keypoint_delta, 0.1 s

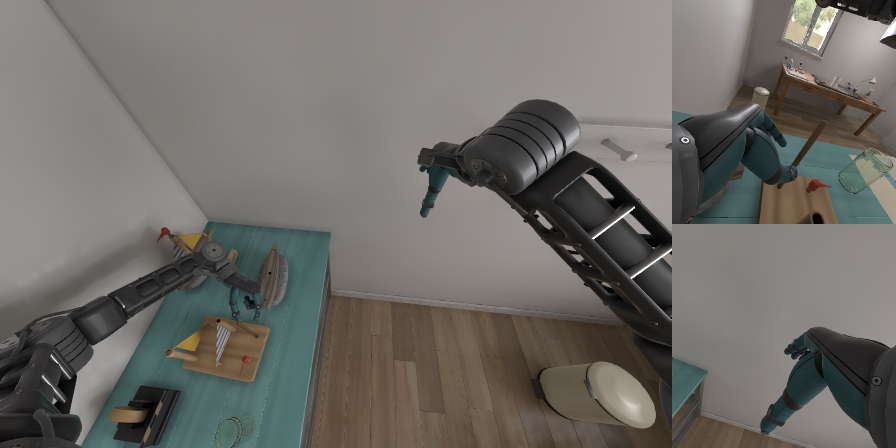R 184 324 335, -8 99 12, 22 -10 97, 96, tips 15 -12 123, 21 106 124, 4 106 125, -13 107 122. L -270 717 182, 8 58 -81, -100 1 -9, 21, tips 15 -21 125, 15 -71 126, 6 -43 75, -10 -40 66. Base. Camera 855, 0 80 60, 100 0 0

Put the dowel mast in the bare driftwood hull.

L501504496504500500496500500t500500500i500500500m500500500r500500500 B500500500
